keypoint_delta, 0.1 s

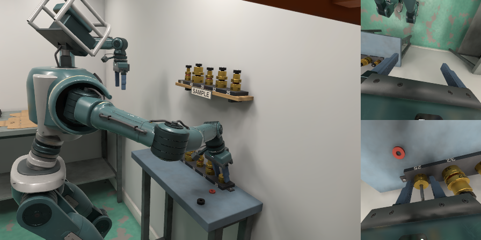R 188 454 909, 29 94 18, -52 0 85, 44. L -302 181 1328, 0 100 0, -47 0 88, 110. Base. Camera 494, 1 25 97, 100 -6 0

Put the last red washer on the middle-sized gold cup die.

R473495480496500501508500492 L500500500 B500500500
